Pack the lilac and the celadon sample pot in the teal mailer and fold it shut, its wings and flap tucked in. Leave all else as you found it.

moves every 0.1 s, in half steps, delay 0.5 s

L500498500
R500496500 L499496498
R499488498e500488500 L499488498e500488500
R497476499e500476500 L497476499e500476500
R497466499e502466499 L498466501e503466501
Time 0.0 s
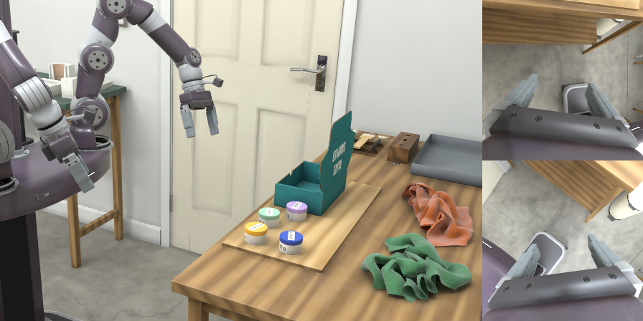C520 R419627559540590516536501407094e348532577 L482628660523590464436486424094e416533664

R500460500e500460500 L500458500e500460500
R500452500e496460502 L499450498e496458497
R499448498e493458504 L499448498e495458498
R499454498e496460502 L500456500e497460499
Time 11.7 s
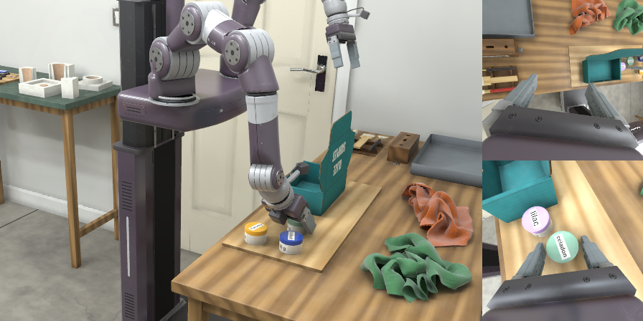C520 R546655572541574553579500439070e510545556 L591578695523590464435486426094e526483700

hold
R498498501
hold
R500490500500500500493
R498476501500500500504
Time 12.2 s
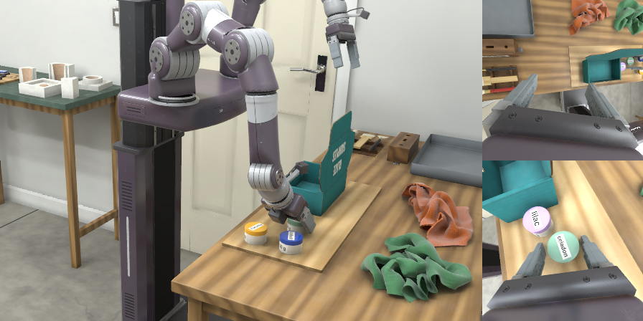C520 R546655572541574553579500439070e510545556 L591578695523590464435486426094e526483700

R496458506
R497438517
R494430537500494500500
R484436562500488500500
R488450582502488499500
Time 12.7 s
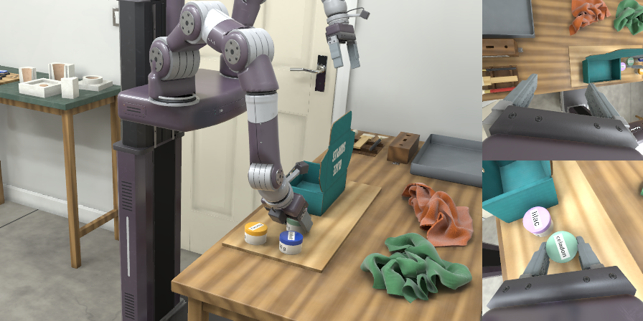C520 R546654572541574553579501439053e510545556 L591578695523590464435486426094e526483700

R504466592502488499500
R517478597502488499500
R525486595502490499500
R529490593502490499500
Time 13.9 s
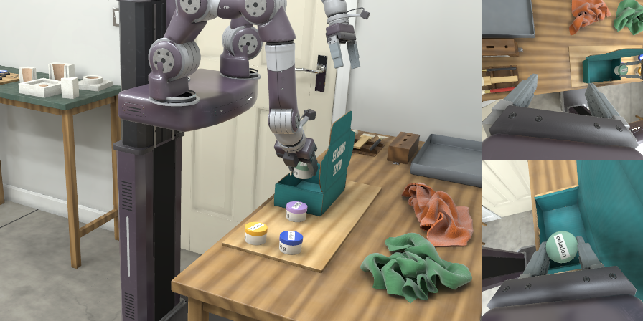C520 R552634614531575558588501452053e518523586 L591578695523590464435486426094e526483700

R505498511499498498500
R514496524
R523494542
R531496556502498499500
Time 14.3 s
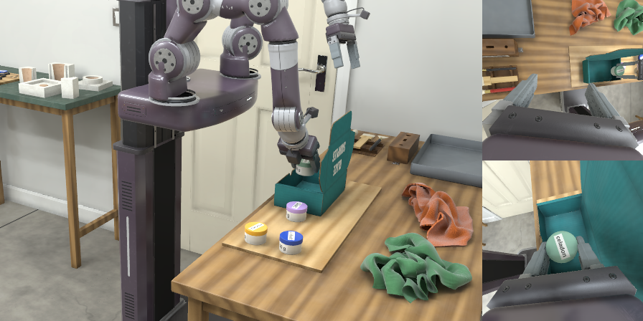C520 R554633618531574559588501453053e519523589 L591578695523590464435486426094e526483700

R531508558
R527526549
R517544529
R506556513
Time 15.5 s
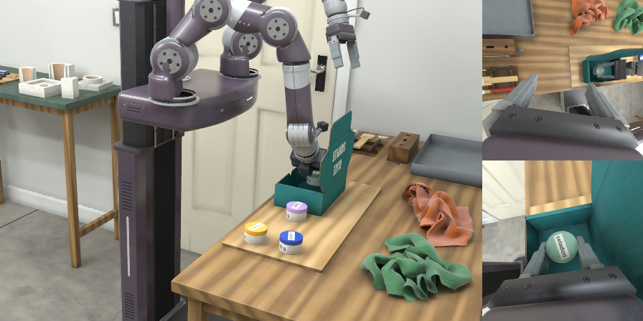C520 R564649634530574560589500455053e529539601 L592578695523590464435486426094e526483700

hold
hold
hold
hold
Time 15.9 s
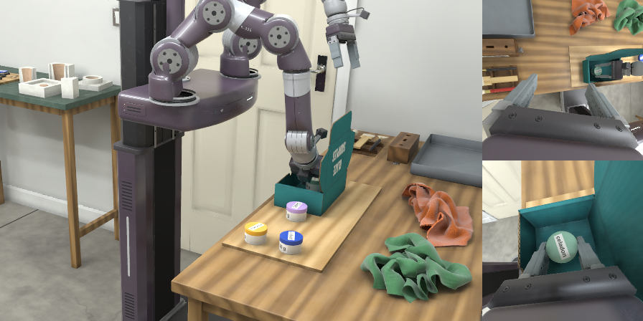C520 R564652634531574560589500454066e529542601 L591578695523590463435486426094e526483700

hold
R496498497
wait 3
R496484496
R493470490
R485452483
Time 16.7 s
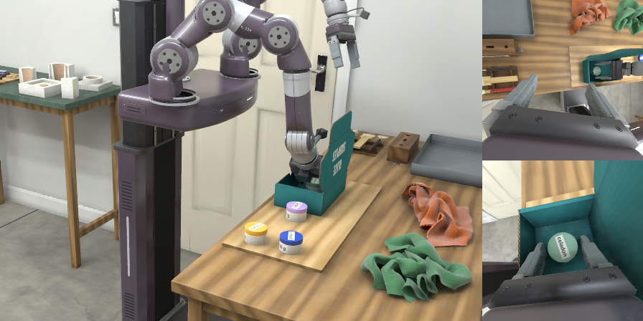C520 R564652633531574560589500454068e529542601 L591578695523590463435486426094e526483700

R475440472500500500504
R458450456
R443468444
R436482436498500501500
R436492431
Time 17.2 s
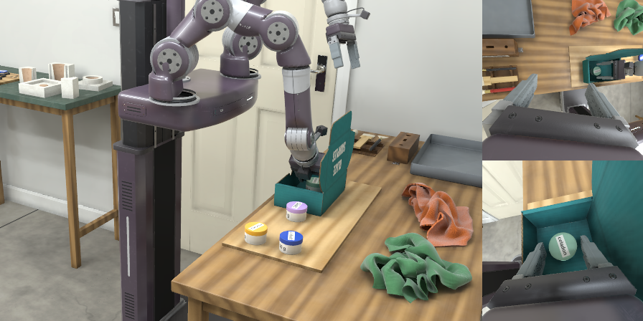C520 R563649632531574560589500454068e528539600 L592578695522590463435486426094e526483700

R441500422496498502500
R453506416497498504504
R470512410496500504500
R485518407495500503500
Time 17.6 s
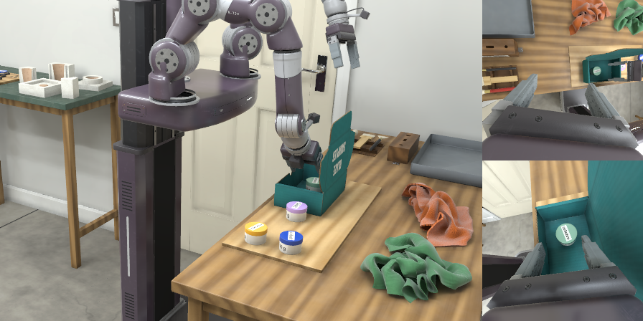C520 R555639623531574559589500454072e521528593 L591578695522590463435486426094e526483700

R497520410495500503500
R505520417495500503500
R506516436495500503500
R505510462
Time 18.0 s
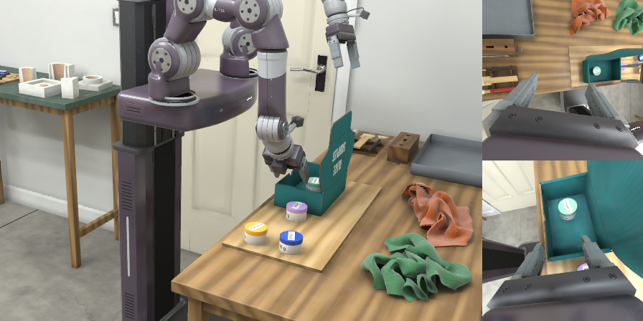C520 R543638607530575558589500454075e514526579 L591578695523590463435486426094e526483700

R504504482
R500500496498500501500
hold
hold
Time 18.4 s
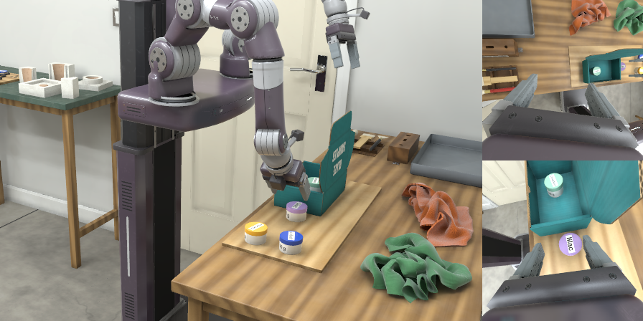C520 R542642588529577556589500454076e512530567 L591578695523590463435486426094e526483700

hold
hold
R502512508
R505526518
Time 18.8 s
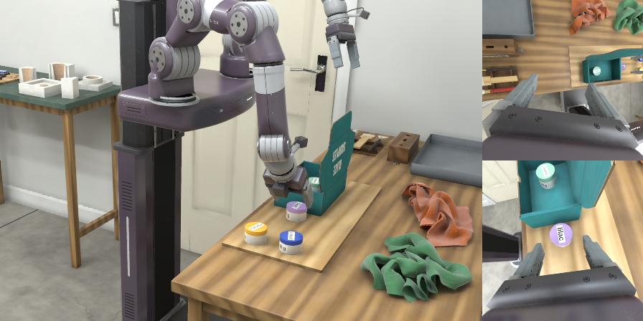C520 R543643582528578555589500454076e512532564 L591578695523590464435486426094e526483700

R507536528500498500500
R511540530500498500494
R510536529
R506526521
R503512510
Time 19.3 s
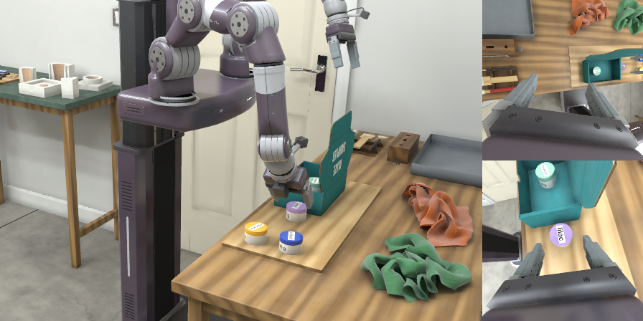C520 R543645583528579555589500454076e512533564 L591578695523590464435486426094e526483700

hold
R498500501
hold
hold
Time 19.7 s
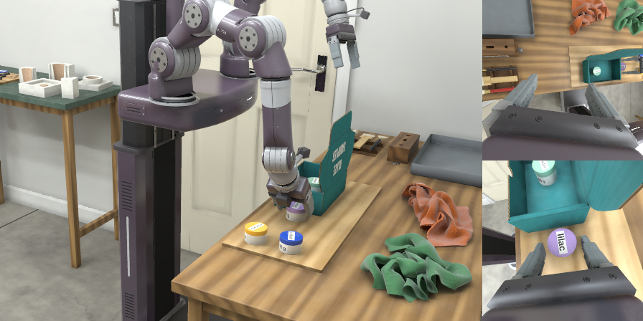C520 R546653589527579555590500455070e517540567 L591578695523590464435486426094e526483700

hold
R497498499500500500478
hold
R498498501
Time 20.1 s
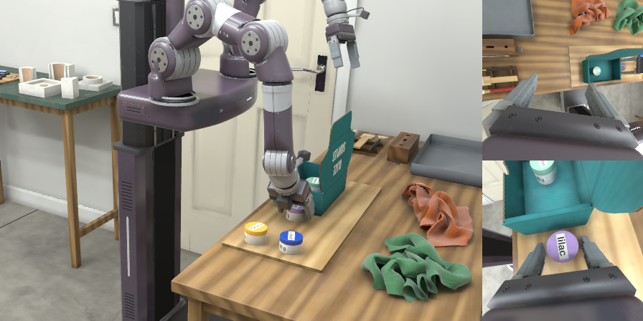C520 R546655590527579555589500455070e518542568 L591578695523590464435486426094e526483700

hold
R496492497500500500493
R494480492500500500504
R489462492
R485440496
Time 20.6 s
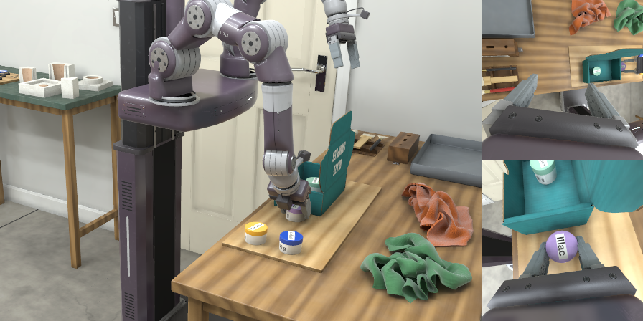C520 R546655590527579555589500455053e518542568 L591578695523590464435486426094e526483700

R485426510
R486420530500500500500
R497432548
R515454566502500499500
R522476563
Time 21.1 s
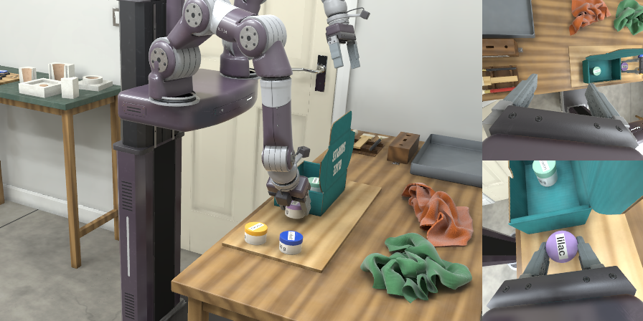C520 R545651589528579555589500455053e516538567 L591578695523590464435486426094e526483700

R518490545
R513496525
R504498509
hold
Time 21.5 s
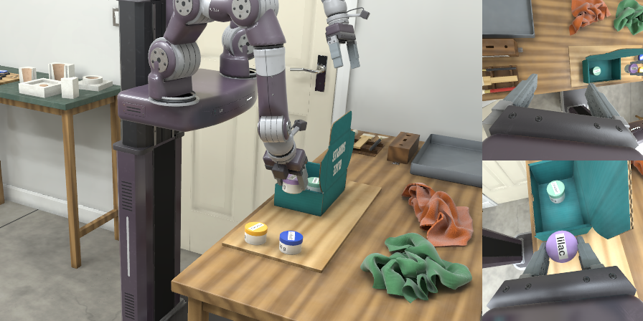C520 R543635595528579554589500455053e512522574 L591578695523590464435486426094e526483700

hold
hold
R507500514 L497504499502506499500
R518504531 L494510496504512498500
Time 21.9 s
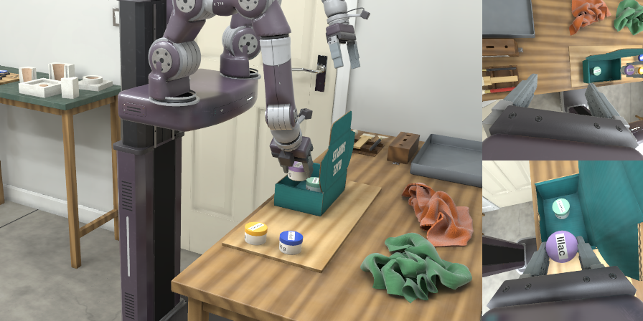C520 R548632605528579554589500455053e514520582 L592578695522590464435486426094e526483700

R527512549 L493518495504520498500
R531524558502500499500 L494524492505528497492
R524544544 L493528490507532496500
R514562524 L490530489507532496500
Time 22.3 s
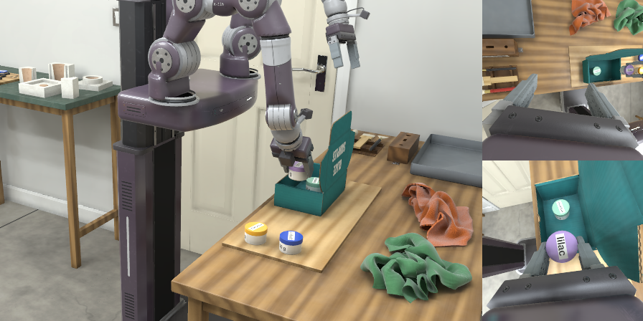C520 R548632605528579555589500455053e514520582 L591578695523590464435486426094e526483700

R504568509 L490528489509532496500
R498562501 L490528489510532497494
R496548497 L490528489508532498500
R496530497 L491526491507532496500
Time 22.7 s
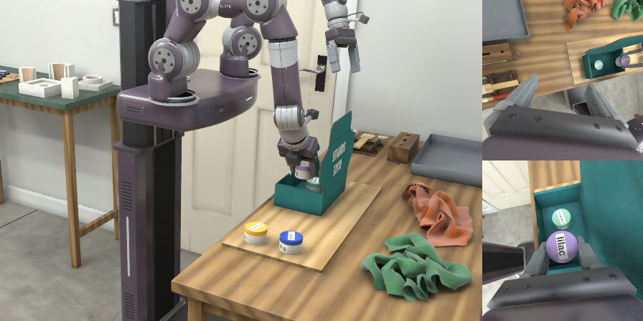C520 R554636615528579555589500455053e519523589 L591582694518591463424490436086e529484700

R496514500 L491526491507530496500
R497504499500500500515 L493526490507528496495
L495520494505522497500
L495512494504516498500
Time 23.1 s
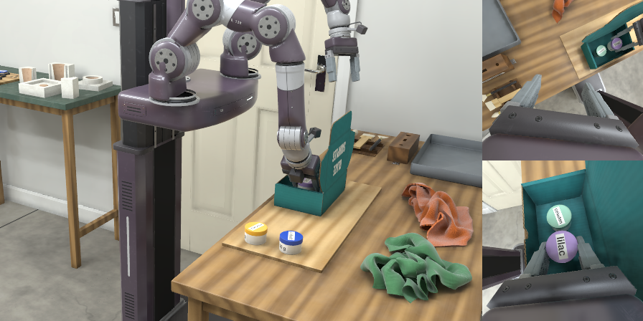C520 R556650618528578555589500455053e525537590 L589590691511593466410495457080e534486700

hold
L496500500
hold
hold
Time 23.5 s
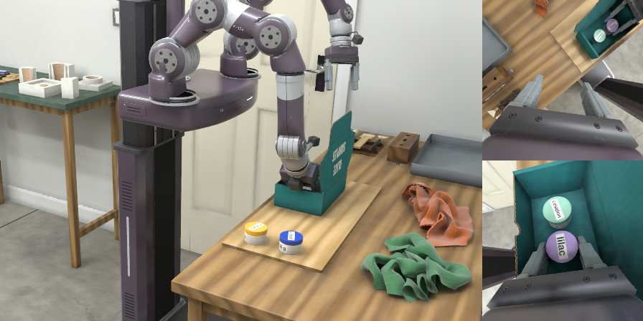C520 R556654618528579555589500455068e526541590 L588596689506595469402499479075e539488700

R498498501
hold
L497496499
R498498501
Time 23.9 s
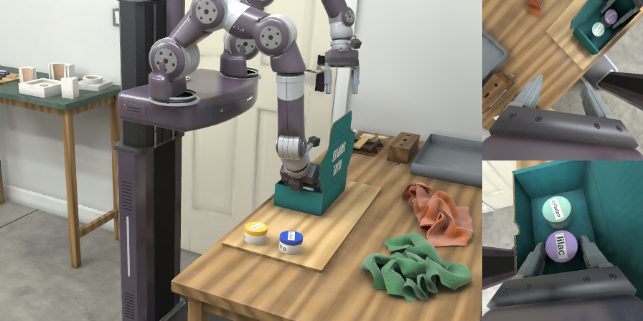C520 R556654618528579555589500455068e526541590 L587598689504595470401500486075e541489700

hold
hold
R496484496500500500497 L496504497502506499500
R494468492 L495510494504514498495
R490448485e490450489 L492520493505524497500e505500497
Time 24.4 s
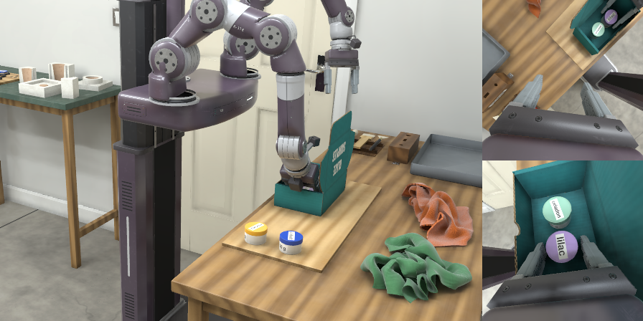C520 R556654618528579555589500455068e526541590 L587598689505595470401500486075e541489700

R485430474 L491526491507532496500e523510493
R478426462499502498500 L493530490508534498500
R474428453 L492532488510534497497
R469430444500502496500 L493530490509534496500
